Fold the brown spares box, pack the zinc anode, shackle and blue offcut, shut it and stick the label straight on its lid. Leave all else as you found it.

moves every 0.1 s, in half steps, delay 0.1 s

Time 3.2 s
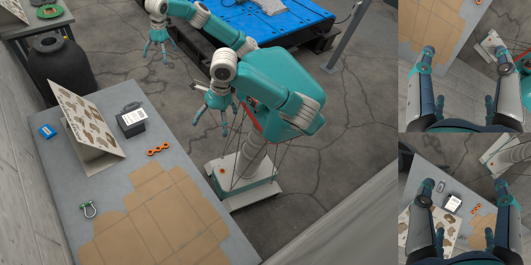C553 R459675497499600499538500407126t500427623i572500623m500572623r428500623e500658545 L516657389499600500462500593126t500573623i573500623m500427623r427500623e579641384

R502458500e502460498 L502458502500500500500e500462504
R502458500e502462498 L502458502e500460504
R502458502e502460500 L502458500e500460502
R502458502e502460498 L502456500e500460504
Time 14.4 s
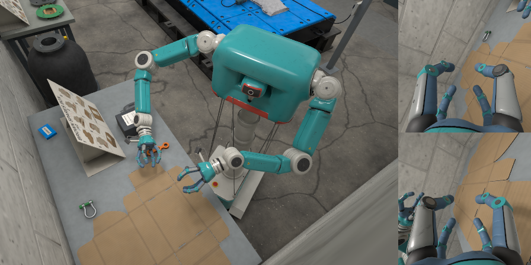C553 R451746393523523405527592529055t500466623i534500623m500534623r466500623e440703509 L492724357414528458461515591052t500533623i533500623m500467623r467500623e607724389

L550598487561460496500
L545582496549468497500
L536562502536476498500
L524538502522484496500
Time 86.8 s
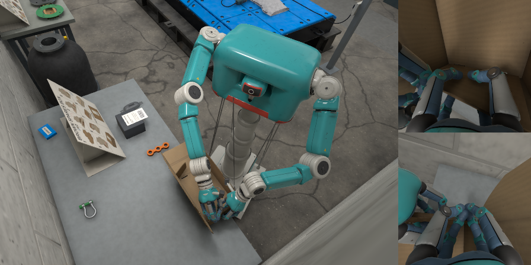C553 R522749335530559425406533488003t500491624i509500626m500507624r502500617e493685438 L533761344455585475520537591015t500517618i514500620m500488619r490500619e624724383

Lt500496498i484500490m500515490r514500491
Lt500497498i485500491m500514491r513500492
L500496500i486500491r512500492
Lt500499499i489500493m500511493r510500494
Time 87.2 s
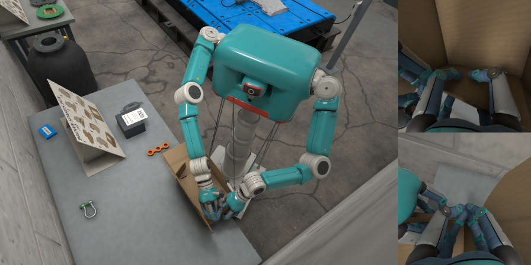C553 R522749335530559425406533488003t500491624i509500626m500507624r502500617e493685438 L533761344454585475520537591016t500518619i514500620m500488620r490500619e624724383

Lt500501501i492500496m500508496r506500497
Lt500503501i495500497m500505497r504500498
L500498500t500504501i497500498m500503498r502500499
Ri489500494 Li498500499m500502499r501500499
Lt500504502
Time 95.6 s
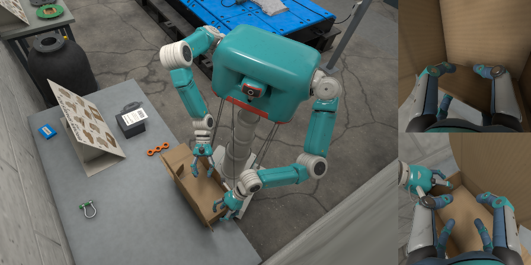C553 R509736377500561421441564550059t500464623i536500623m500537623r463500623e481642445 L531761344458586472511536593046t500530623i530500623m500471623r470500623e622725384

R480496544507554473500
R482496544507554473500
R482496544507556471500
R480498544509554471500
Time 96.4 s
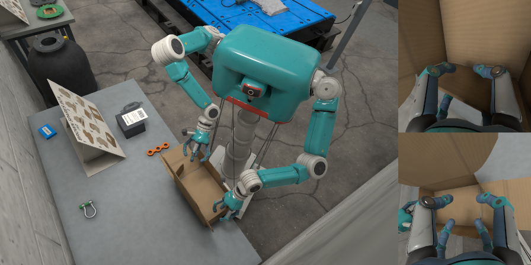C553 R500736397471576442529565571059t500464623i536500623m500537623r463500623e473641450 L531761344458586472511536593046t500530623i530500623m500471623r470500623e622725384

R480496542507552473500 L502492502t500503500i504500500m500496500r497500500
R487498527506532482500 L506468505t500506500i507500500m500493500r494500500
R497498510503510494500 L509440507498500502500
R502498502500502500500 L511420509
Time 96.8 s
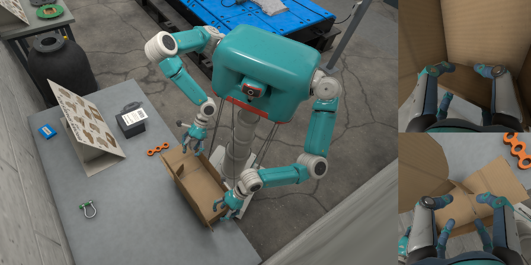C553 R495736406469585457564552557059t500464623i536500623m500537623r463500623e466641455 L532757345457586471511536593054t500534623i534500623m500466623r466500623e623723383

R502496500 L513412511500498502500t500502500m500497500r497500500
L505430513506488505500t500507500i507500500m500493500r492500500
L497458514513478507500r493500500
L488480515519464512500
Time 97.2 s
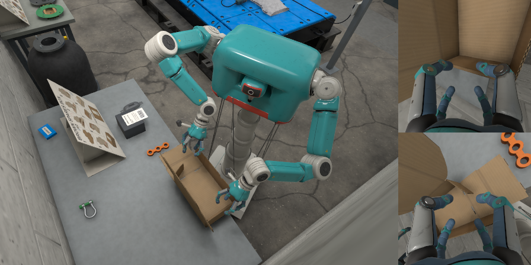C553 R496736406469585457564552557059t500464623i536500623m500537623r463500623e467641454 L534742347456585471507536593062t500537623i537500623m500462623r462500623e623721381

L482490516525452514500
R500498502 L480496518529446515500
L480496520530446517500m500499500e468516523
L480498520528446517500
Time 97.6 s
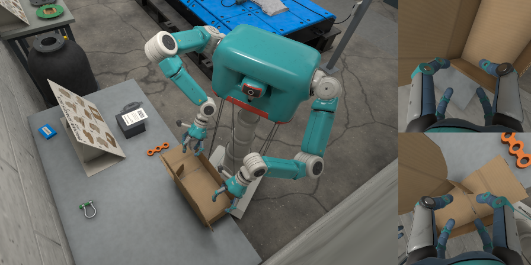C553 R495736406469585457564552557059t500464623i536500623m500537623r463500623e467641454 L530739350457586472472517595071t500542623i542500623m500458623r457500623e617723384

L480498518528446517500
L480498518528446517500
L480498518528446517500
L482500518528446517500
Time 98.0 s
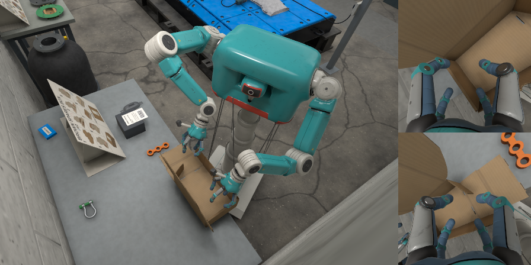C553 R495736406469585457564552557059t500464623i536500623m500537623r463500623e467641454 L526740354457586474436491576072t500542623i543500623m500457623r457500623e609727391

L484502517529448515500
L485508515525454514500
L483518512519464512500
L483544510511480507500e494514522
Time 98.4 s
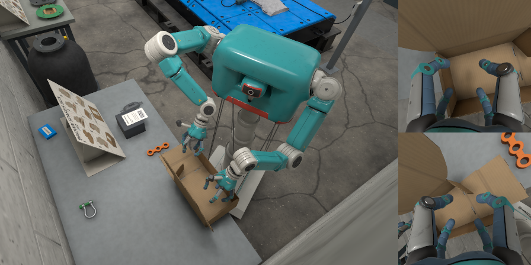C553 R495736406469585457564552557059t500464623i536500623m500537623r463500623e467641454 L521742358456587476414467539072t500543623i543500623m500457623r457500623e601731400

L483570504e504516518
L486580501e508516519
L490578501500500500500e508514519
L496564502e507512515
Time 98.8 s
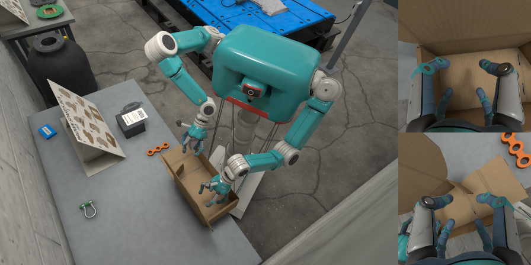C553 R495736406469585457564552557059t500464623i536500623m500537623r463500623e467641454 L518757358456587477412464532072t500543623i543500623m500457623r457500623e602734404

L500548502
L502534502
L502528504
L502530502
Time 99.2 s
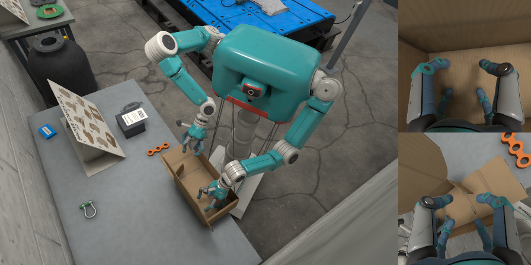C553 R496736406469585457564552557059t500464623i536500623m500537623r463500623e467641454 L517765358455586476413464533071t500543623i543500623m500458622r458500623e603735405

Lr498500501
Lm500496502r497500502
Lr496500502
Lm500495503
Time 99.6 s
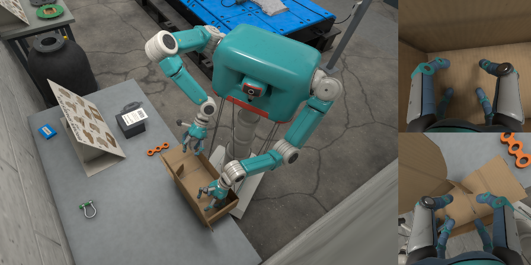C553 R496736406469585457564553557059t500464623i536500623m500537623r463500623e467641454 L517766359456587476412464533070t500543623i543500623m500460621r459500622e602735405

Lr495500502
R498500496 Lm500494503r495500503
R497500494 Lm500493503r494500503
R497500494
Lm500492503r493500503
Lm500491503r492500502
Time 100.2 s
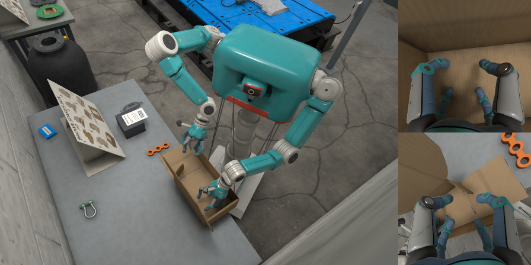C553 R496736406469584457563553557059t500464623i536500623m500537623r463500623e467641454 L517765359456587476412465533069t500543623i543500623m500460623r460500623e602735405

hold
R500502502498504498500 Lm500490502r491500502
R510512519493518489500e498514496 Lm500489502
R523524536488534481500 Lr490500502
R532532547484544476500 Lm500488502
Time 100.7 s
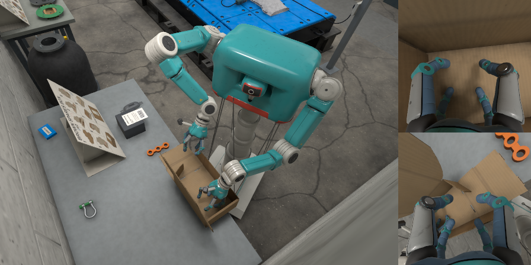C553 R498739410469585456574550544059t500464623i536500623m500537623r463500623e466644454 L517765359456587476412465533069t500543623i543500623m500460623r460500623e602735405

R531536549484548476500 Lr489500501
R526540543484546476500 Lm500487501r488500501
R517546532486538481500 Lm500486501
R501554514493522489500 Lr487500501
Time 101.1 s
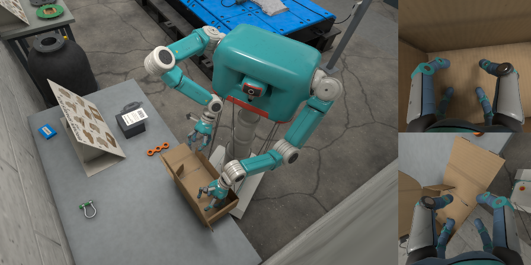C553 R504747420469585456590540514059t500464623i536500623m500537623r463500623e464655452 L517765359456587476412465533069t500543623i543500623m500460623r460500623e602735405

R486556497 Lm500485501
R481546488 Lr486500501
R477530486 Lm500484501
R464514478500500498500 Lm500483501r485500501
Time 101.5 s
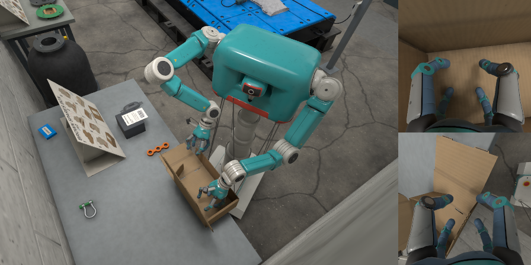C553 R501757419469584456592538508059t500464623i536500623m500537623r463500623e463666451 L517765359456587476412465533069t500543623i543500623m500460623r460500623e602735405

R451502467
R450502457e485482515 Lm500482501r484500501
R457504450m500499500e495490506
R473502445e504494496 Lm500481500r483500500
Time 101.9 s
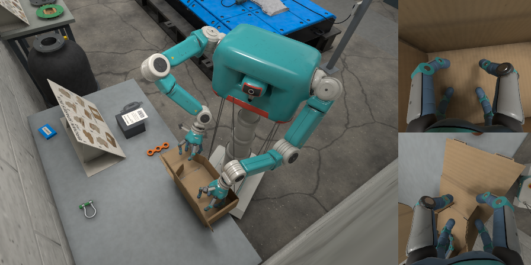C553 R492759412470585456592537508061t500464623i536500623m500538623r463500623e459665455 L517765359456587476412465533070t500543623i543500623m500460623r460500623e602735405

R490498443m500498500e517496486 Lr482500500
R506496440m500497500 Lm500480501e507508507
R520496440 Lm500480501r481500501
R532498443 Lm500479501r481500501
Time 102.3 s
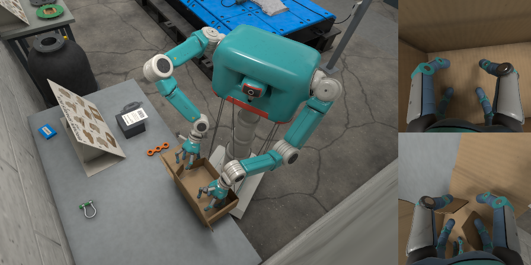C553 R491758400469585457592537508059t500464623i536500623m500536623r463500623e462664452 L517765359456587476412465533070t500543623i543500623m500459623r459500623e602736405

R535504453 Lr481500500
R523504470 Lm500478500r480500500
Rm500501500
R494490503 Lm500477500r479500500
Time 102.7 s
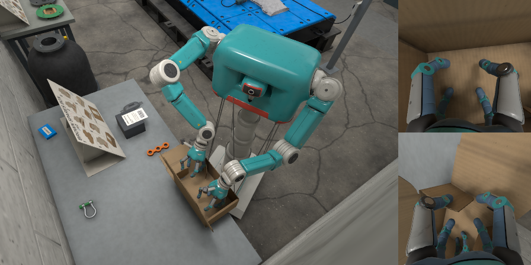C553 R497759392470585457592537508057t500464623i536500623m500534623r463500623e469666447 L517765359456587476412465533070t500543623i543500623m500459623r459500623e602735405

R483482514m500502500
R471482525 Lm500477500r479500500
R466486535t500505500i495500500m500495500r505500500 Lm500476500r478500500
R478496538498500502500t500511500i489500500m500495500r511500500
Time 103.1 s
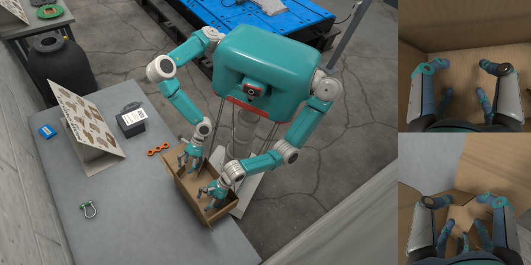C553 R492756397470585456593537508058t500464623i536500623m500535623r463500623e465663449 L517765359456587476412465533070t500543623i543500623m500459623r459500623e602735405

R494508546496500504500t500504500i497500500m500497500r503500500 Lm500476500
R506518565493500505500t500514495i479500493m500478492r521500493 Lm500476500r478500500
R508520579491500507500t500503500i497500500m500496500r503500500 Lm500475500
R509520575491500507500t500502501i498500501m500497501r503500501 Lr477500499
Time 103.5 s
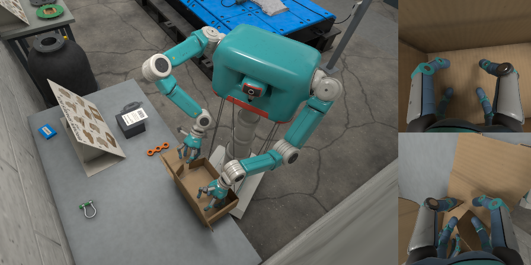C553 R492758410467582453591541506034t500476621i523500621m500523621r477500621e460664453 L517765359456587476412465533071t500543623i543500623m500458623r458500623e602735405

R508516557493500505500t500507498i490500497m500491497r510500497 Lm500475499
R503508528496500502500t500521490i472500484m500472484r528500485
R499502506t500498501i503500501m500503501r497500501 Lm500475499
Rm500512505
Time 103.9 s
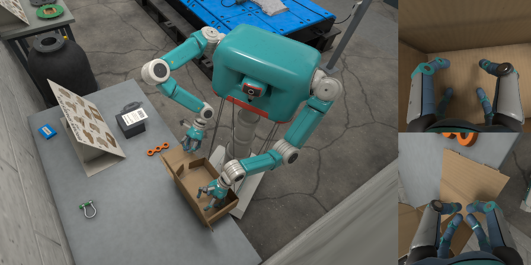C553 R493760420465578449590543504006t500488617i508500615m500508615r492500615e458671455 L517765359456587476412465533072t500543623i543500623m500457623r457500623e602735405

Lr478500499
hold
hold
R514506505496502504500t500498500i502500501m500503501r498500501
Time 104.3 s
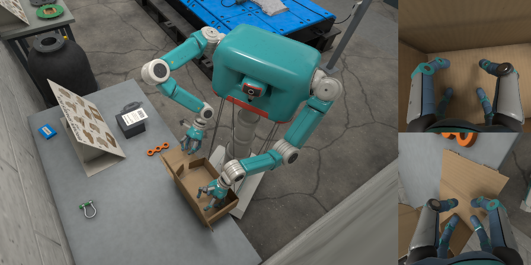C553 R493761420465578449590543504036t500475623i524500623m500524623r475500623e458671455 L517765359456587476412465533072t500543623i543500623m500457623r457500623e602735405

R534516521489504511500e537546469
R553524535480506516500t500499500m500501500e562580460 Lm500475499
R564528540474508520500i501500500e578606463
R557528536476508518500e579602476 Lm500474499
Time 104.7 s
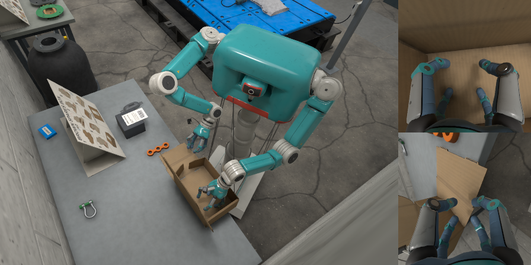C553 R502765426456569442586551496039t500473623i526500624m500526623r474500623e466681449 L517765359456586476412464533072t500543623i543500623m500457623r457500623e602735405

R540528524483506514500
R521540510485502511500
R506558503487500511500 Lm500474498
R500566498487500511500
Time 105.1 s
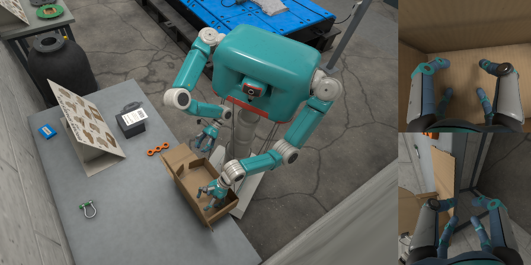C553 R509773431448555435580559485039t500473623i527500623m500526623r474500623e480700447 L516765359456586476412465533072t500543623i543500623m500457623r457500623e602735405

R498564498489500509500
R498544498493500505500
R498518498
R500504498500500500500
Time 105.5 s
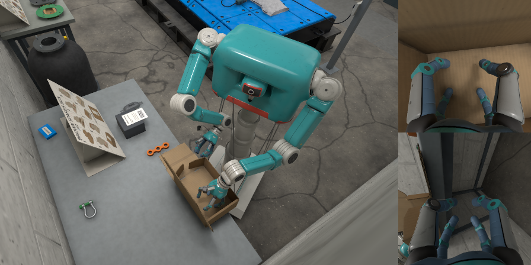C553 R509784431444547431576562481039t500473623i527500623m500526623r474500623e486711450 L516765359456586476412464533072t500543623i543500623m500457623r457500623e602735405

hold
hold
R487500489500500500500
R470500477498500502500
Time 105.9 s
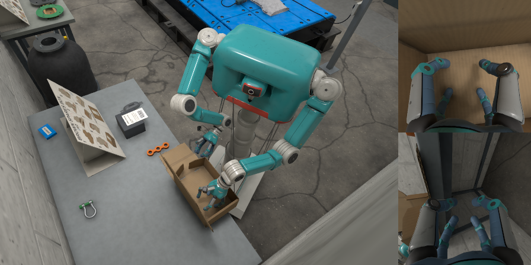C553 R509784431444547431576562481039t500473623i527500623m500526623r474500623e487712450 L516765359456586476412464533072t500543623i543500623m500457623r457500623e602735405

R461502470496500504500e486482495 Lr479500499
R457502468
R468486477498500502500
R485460488
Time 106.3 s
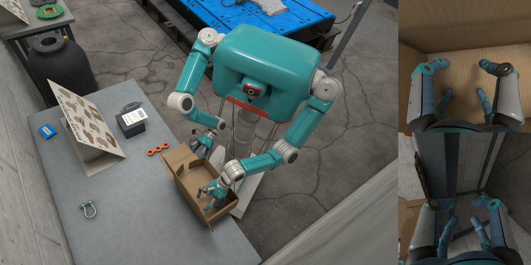C553 R500784425443544430575563479039t500473623i527500623m500526623r474500623e484709450 L516765359456586476412464533072t500543623i543500623m500457623r456500623e602735405

R491442493502502498500
R483436490506502497500m500501500r499500500 Lr480500499
R473434487509500493500t500491500i509500500m500509500r488500500
R471432489513500489500t500483500i517500500m500517500r475500500e452412495
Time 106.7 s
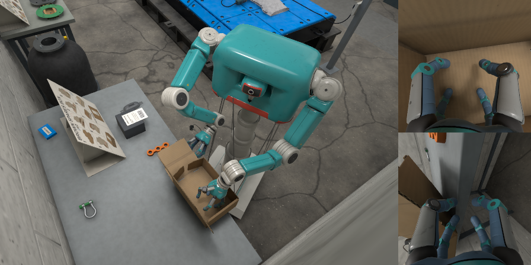C553 R498772424444547432576562480040t500473623i527500623m500527623r477500623e478699447 L516765359456586476413464533073t500543623i543500623m500456623r456500623e602735405

R473428487517502486500t500480500i520500500m500520500r467500499e452402501
R479428484520502484500r470500497e449398511
R484434482518500484500r477500496e456406518 Lr481500499
R486438483517500486500 Lm500476499
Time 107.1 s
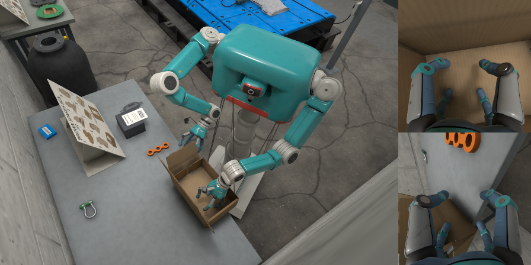C553 R493757421450561439582556488079t500453623i546500624m500545623r447500622e468679448 L516765359456586476413464533073t500543623i543500623m500456623r456500623e602735405

R491456487513500491500r493500498 Lm500477499
R497480494r498500500
Rr502500501 Lr482500499
Rr505500502
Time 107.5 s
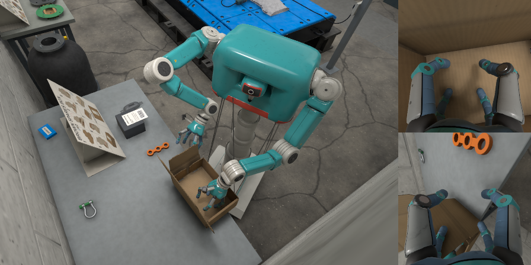C553 R491750420453568443585552492082t500452623i547500623m500547623r440500620e462666451 L516765359456586476413464533073t500543623i543500623m500456623r456500623e602735405

Rt500498500i503500500m500503500
R495488485502498498500r505500502 Lm500478499
R487472469507498495500t500498500r504500501
R480460456509498495500r503500501 Lr483500499
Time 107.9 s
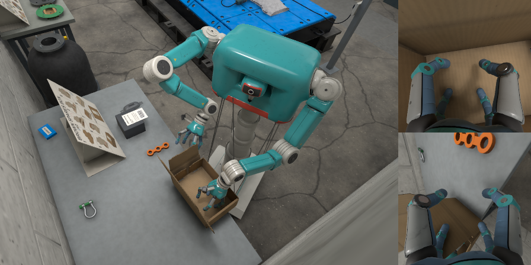C553 R490749418454569443586551493085t500451623i550500624m500549623r446500623e462665452 L516765359456586475413464533073t500543623i543500623m500456623r456500623e602735405

R479454452509496493500r503500501
R479454452509494493500 Lm500479499
R479452452509496493500
R487454450509498493500
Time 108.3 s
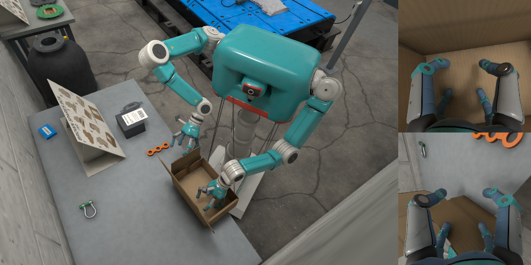C553 R486739408460574447588547499087t500450623i550500623m500550623r450500624e458653457 L516765359456586475413464533073t500543623i543500623m500456623r456500623e602735405

R501454448509498493500 Lr484500500
R511466449509498495500e523468490
R519480452506500497500 Lm500480500
R523494454
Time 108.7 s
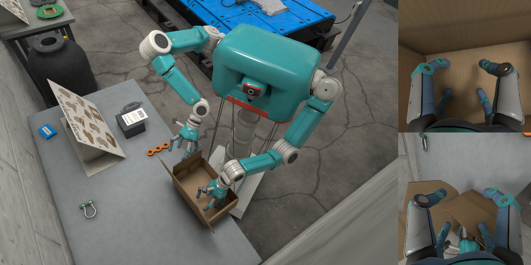C553 R487730398464579451590543503087t500450623i550500623m500550623r450500624e460644459 L516765359456586475413464533073t500543623i543500623m500456623r456500623e602735405

R527502452502500498500 Lr485500500
R527512454
R526522456
R521534468500502500500 Lm500481500
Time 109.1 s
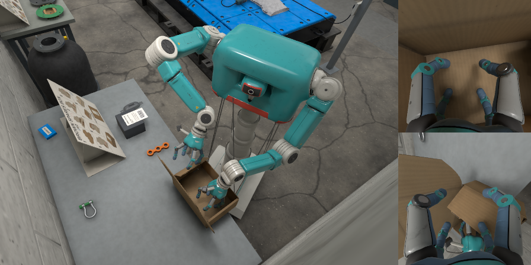C553 R492732388465580452591542503085t500450623i550500623m500548623r450500624e466645452 L516765359456586475413464533073t500543623i543500623m500456623r456500623e602735405

R514542479500504500500m500503501
R507548495500512500500
R499552510500524500500m500501501 Lr486500501
R492550517500528500500t500508500i492500500m500491500r508500500
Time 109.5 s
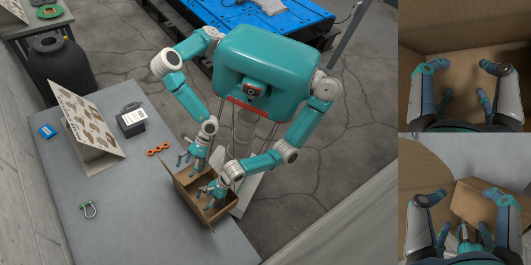C553 R495741386462581455591541497085t500450623i550500623m500549624r450500624e471653447 L516765359456586475413464533073t500543623i543500623m500456623r456500623e602735405

R490546517502526500500t500512500i489500500m500489500r511500500e515534485 Lm500482501
R491544513502522500500i489500500m500489500r511500500
R491544511504516498500t500512500i488500500m500488500r512500500 Lr487500501
R493542507504510496500t500512500i488500500m500488500r513500500 Lr487500500
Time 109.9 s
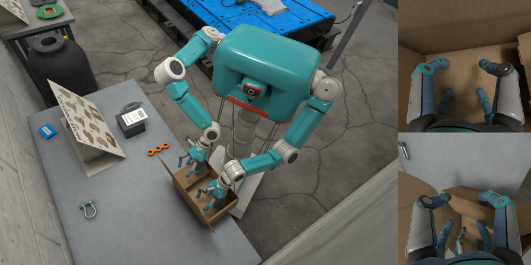C553 R494751389455581463590540481066t500461623i540500624m500541623r460500624e474661444 L516765359455586476413464533073t500543623i543500623m500456623r456500624e602735405

R500538504506504497500t500511500i488500500m500488500r512500500 Lm500482500
R506534503506500497500i494500499m500494499r507500499
R508532503507500495500i495500499m500494499r504500499 Lm500483500
R504524502505500494500t500505498i492500498m500493498r508500497
